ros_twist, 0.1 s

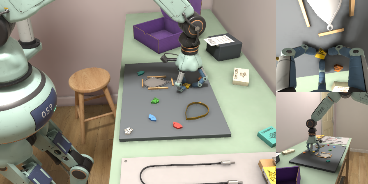R 534 234 14, 0 0 -100, 49 87 1, 36, tips 0 -26 132, 22 13 132, -22 13 132. Base. Camera 559 -568 570, -22 78 -59, 97 23 -6

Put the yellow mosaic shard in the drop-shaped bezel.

twist: {linear: {x: 0.000, y: 0.000, z: 0.000}, angular: {x: 0.00, y: 0.00, z: 0.00}}
gripper: {position: 0.036}
thumb: {thumb_x: 0.000, thumb_y: 0.000, thumb_z: 0.000}
index: {index_x: 0.000, index_y: 0.000, index_z: 0.000}
middle: {middle_x: 0.000, middle_y: 0.000, middle_z: 0.000}
cmd_vel: {linear: {x: 0.000, y: 0.000}, angular: {z: 0.00}}
